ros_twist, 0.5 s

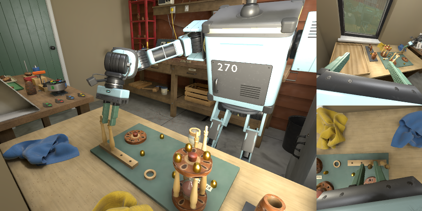R 654 -278 934, 35 6 -93, 17 -99 0, 26. L 297 481 1145, 87 -37 -32, -38 -92 3, 110. Base. Camera 962 191 1230, -72 -57 -40, -62 79 -1

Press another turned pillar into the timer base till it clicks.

right_twist: {linear: {x: 0.001, y: 0.001, z: -0.002}, angular: {x: 0.00, y: 0.00, z: 0.00}}
right_gripper: {position: 0.000}
left_twist: {linear: {x: 0.000, y: 0.000, z: 0.000}, angular: {x: 0.00, y: 0.00, z: 0.00}}
left_gripper: {position: 0.110}
cmd_vel: {linear: {x: 0.000, y: 0.000}, angular: {z: 0.000}}
